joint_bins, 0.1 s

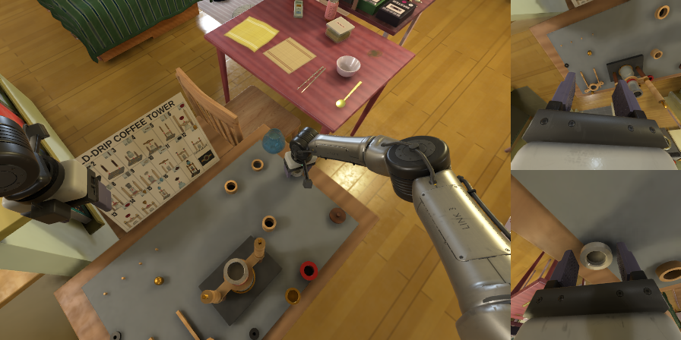R joints 65 26 -112 54 -90 50 29, 580 -264 28, 0 0 -100, -6 100 0, 63. L joints 95 56 -92 122 93 -90 69, 435 239 416, 0 0 -100, 3 -100 0, 61. Torso joints 749. Base. Head -15 63. Camera 221 -16 838, 43 -11 -89, -25 -97 0

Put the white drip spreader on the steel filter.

128 128 128 128 128 128 128 108 128 128 128 128 128 128 128 165 128 128 128 128 128 128
